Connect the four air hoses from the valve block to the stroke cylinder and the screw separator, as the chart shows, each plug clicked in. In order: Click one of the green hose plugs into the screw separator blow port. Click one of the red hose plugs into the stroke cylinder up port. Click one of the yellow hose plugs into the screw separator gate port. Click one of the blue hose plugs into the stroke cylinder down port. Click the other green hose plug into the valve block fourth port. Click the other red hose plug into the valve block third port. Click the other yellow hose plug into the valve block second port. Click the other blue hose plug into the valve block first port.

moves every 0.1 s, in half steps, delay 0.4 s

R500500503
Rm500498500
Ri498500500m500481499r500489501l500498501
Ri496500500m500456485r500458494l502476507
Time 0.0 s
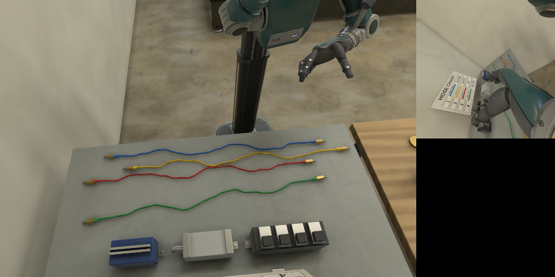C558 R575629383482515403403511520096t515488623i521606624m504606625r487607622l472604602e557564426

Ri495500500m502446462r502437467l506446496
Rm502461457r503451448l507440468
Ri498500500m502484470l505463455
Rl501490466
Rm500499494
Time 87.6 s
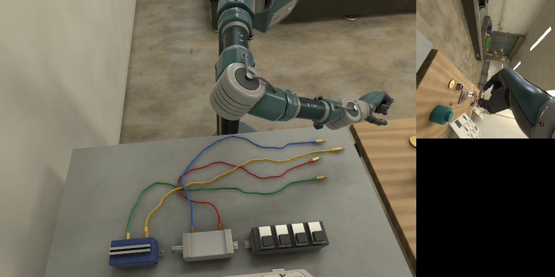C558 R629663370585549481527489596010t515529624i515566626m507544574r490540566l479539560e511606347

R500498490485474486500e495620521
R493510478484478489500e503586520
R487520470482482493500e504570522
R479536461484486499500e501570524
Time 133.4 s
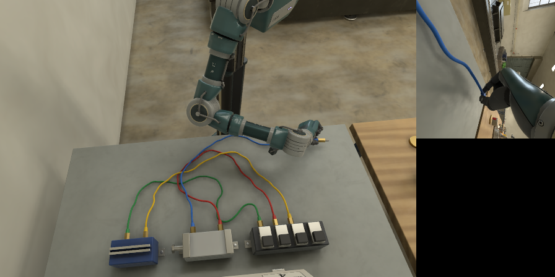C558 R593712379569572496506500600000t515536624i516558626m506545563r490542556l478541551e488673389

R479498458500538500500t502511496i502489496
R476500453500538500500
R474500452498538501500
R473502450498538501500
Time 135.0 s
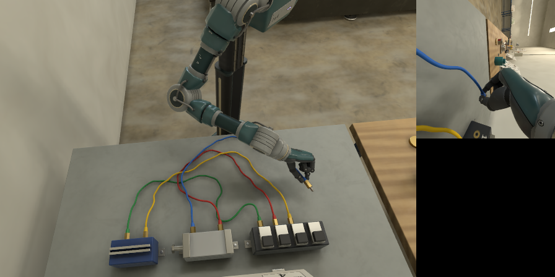C558 R572707337530573438590499543001t515536624i516558626m506545563r490543555l478542551e472672402

R493510463500514500500t501511497i501490497
R495512456498514501500
R500514456498514501500
R503516460500514500500i502489496
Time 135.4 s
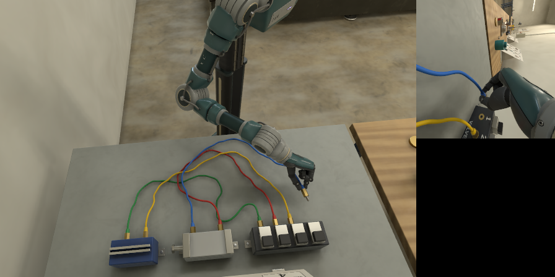C558 R570708330516572433597500523000t515536624i516557626m506545563r490543555l478542551e478678408

R503516468500514500500
R502510479
hold
R500498500497502500500
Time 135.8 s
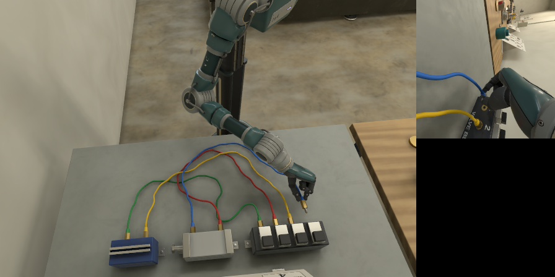C558 R569711321510572432599500514000t515536625i516558626m506545563r490543555l478542551e483680407

hold
hold
R500500497500502500500t502513495i502488496
R501502492498506501500t502515495i502487496
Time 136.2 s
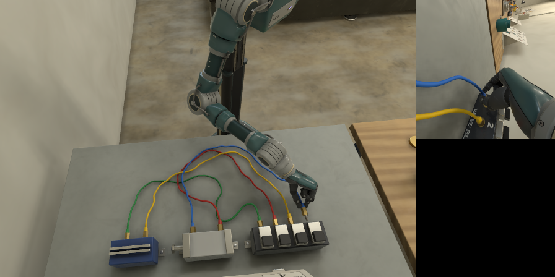C558 R569713317506572431600500509001t515536625i516558626m506545563r490543555l478542551e488681406

R500502487i502487495
R503500488i502486495
R502498486
R500500487
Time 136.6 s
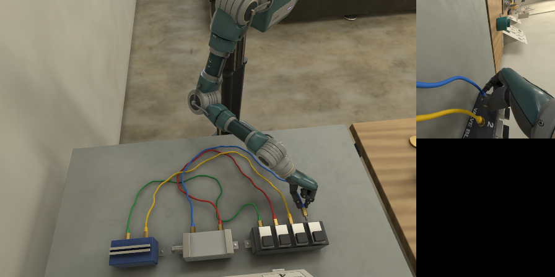C558 R569713316505572431600499507000t515536624i516558626m506545563r490543555l478542551e488682407

R500500487
R500496487499502498500
R500496483t502518494i502484494
R499498478t502520492i503481493
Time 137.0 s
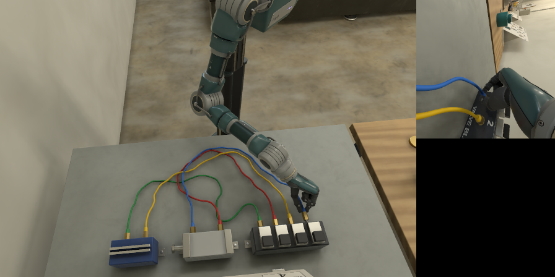C558 R569713313504572430600500505000t515536624i516557626m506545563r490543555l478542551e491682406

R499498478t502523490i504479491
R498496477t502526489i505476490
R499496471t502528488i505474488
R498496467i506471486
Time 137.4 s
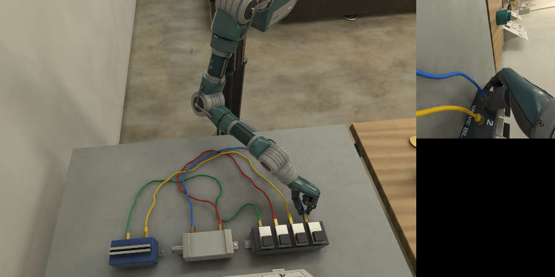C558 R570713310504572430600499505000t516536625i516557626m506545563r490543555l478542551e491682404

R496496468
Rt501528487e495492484
hold
hold
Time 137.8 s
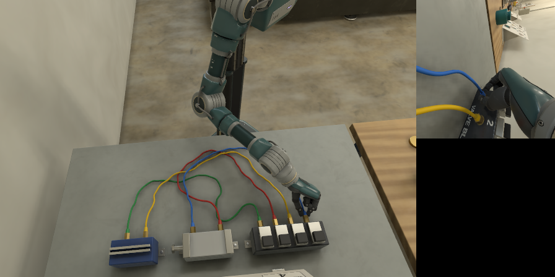C558 R570713309504572431600499505000t517536624i516557626m506545563r490543555l478542551e492681402

hold
R498500487
R498500497
R498500507
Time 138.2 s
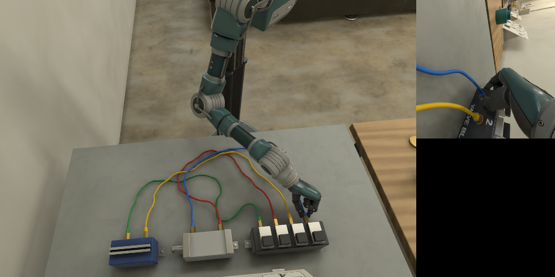C558 R570713308504572431600499505000t518536624i516556626m506545563r490543555l478542551e491680400

R498500511
R500500513
hold
hold
hold
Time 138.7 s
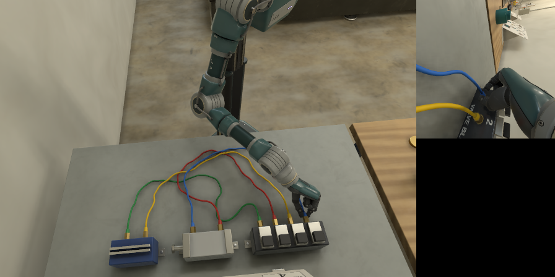C558 R570713309504572430600499505000t516536624i516557626m506545563r490543555l478542551e491681402

R500498507t502515495i503485494
Rt501500500i500499500
R499498506t500499500i500501500
R499496506t500499500i499502500
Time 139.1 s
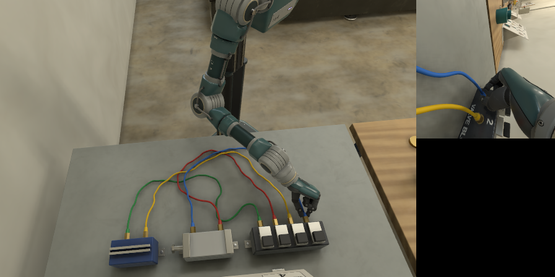C558 R570713309504571430600499504000t515536624i516557626m506545563r490543555l478542551e491682403

R500482510t500499499
R500464520t500501500i500499500
R496448535t500495500i499505500m500500502r500499502l500499501
R496438548t500497500i500503499m500501504
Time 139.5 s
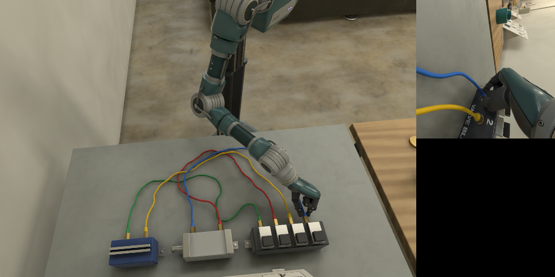C558 R570713310503571430600499504002t515534625i516558626m506545563r490543555l478542551e491682403

R494426562t500492500i499508499m500499505r500500505l500499504e478500521
R495420574t500499500i500502500m500498507r500499504l500499503
R493416578t500495500i499506500r500499507l501499506
R494416579t500497500i500503500m500500502
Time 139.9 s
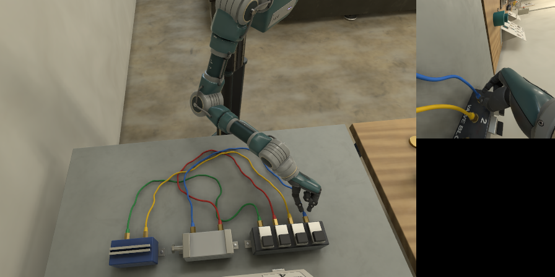C558 R569707313504571430600499504004t515534624i516560626m506545563r490542556l478542551e490682405

R494420576t500492500i500507500m500500502r500499504l501499504e488498514
R495428568t500498500i500502500m500500502l500500502
R496444552t500494500i500506500l500500501
R499462536t500490500i500509500m500500502
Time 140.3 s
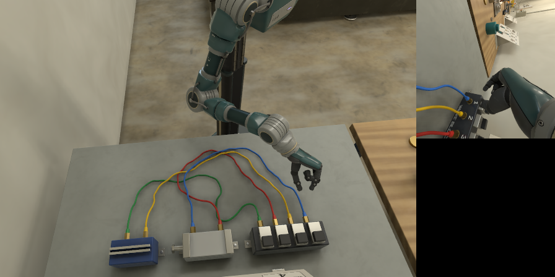C558 R568692327504571430600499505011t515528624i515566626m507543571r490541562l478540555e486682411

R499480518t500485500i500515500
Rt501483500i500516500
Rt501482500i500517500
Rt500482499i500517499
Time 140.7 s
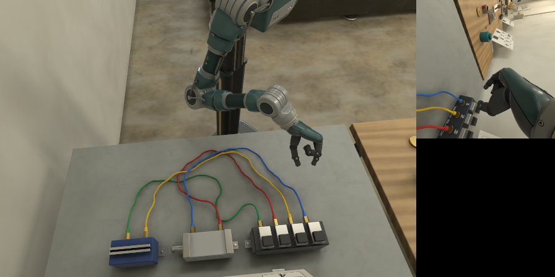C558 R567678340504571430600499505020t515523624i515571625m507544573r490540566l479539559e485683413

Rt500485498i500514498
hold
hold
Rt500499500
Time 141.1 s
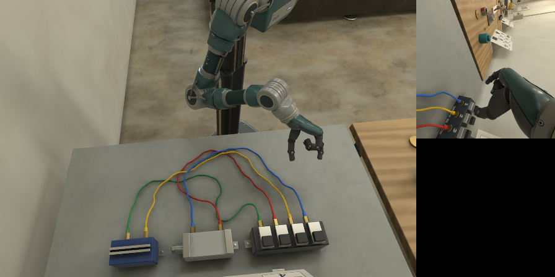C558 R567675342504571430600499504055t515499625i515595626m507544574r490540566l479539559e485683413

hold
hold
hold
hold
hold
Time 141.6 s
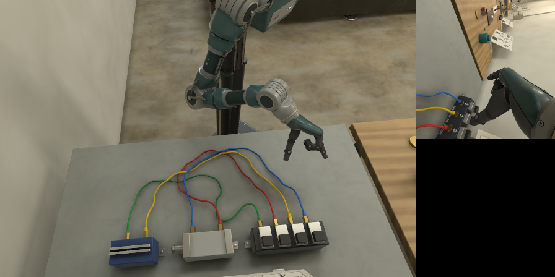C558 R567675342504571430600499504072t515488623i515605624m507544574r490540566l479539559e485683413

hold
hold
hold
hold
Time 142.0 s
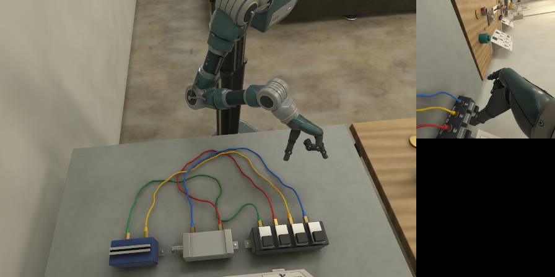C558 R567675342504571430600499504071t515488623i515605624m507544574r490540566l479539559e485683413

hold
hold
hold
hold
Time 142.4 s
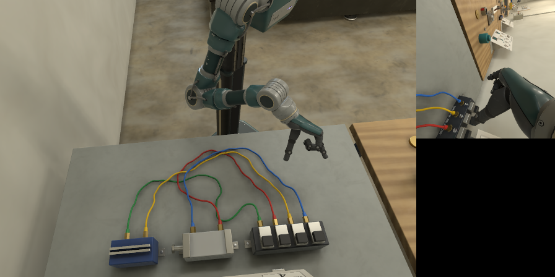C558 R567675342504571430600499504071t515488623i515605624m507544574r490540566l479539559e485683413

done
